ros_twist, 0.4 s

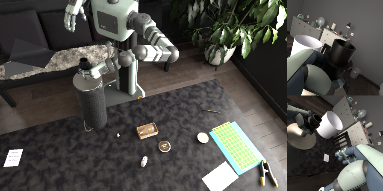R 437 45 639, 0 0 -100, 100 0 0, 81, tips 13 -10 103, 18 89 104, 3 90 105, -11 90 102. L 585 145 524, 12 -95 -29, -99 -12 0, 5, tips 10 -29 101, 18 -49 103, 5 -44 103, -9 -38 48. Camera 1054 625 1200, -56 -20 -81, -42 90 7

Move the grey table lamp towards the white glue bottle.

right_twist: {linear: {x: 0.000, y: 0.000, z: 0.000}, angular: {x: 0.00, y: 0.00, z: 0.00}}
right_gripper: {position: 0.081}
right_thumb: {thumb_x: 0.000, thumb_y: 0.000, thumb_z: 0.000}
right_index: {index_x: 0.000, index_y: 0.000, index_z: 0.000}
right_middle: {middle_x: 0.000, middle_y: 0.000, middle_z: 0.000}
right_ring: {ring_x: 0.000, ring_y: 0.000, ring_z: 0.000}
left_twist: {linear: {x: 0.021, y: -0.024, z: -0.031}, angular: {x: 0.00, y: 0.00, z: 0.00}}
left_gripper: {position: 0.000}
left_thumb: {thumb_x: 0.000, thumb_y: 0.000, thumb_z: 0.000}
left_index: {index_x: 0.000, index_y: 0.000, index_z: 0.000}
left_middle: {middle_x: 0.000, middle_y: 0.000, middle_z: 0.000}
left_ring: {ring_x: 0.000, ring_y: 0.000, ring_z: 0.000}
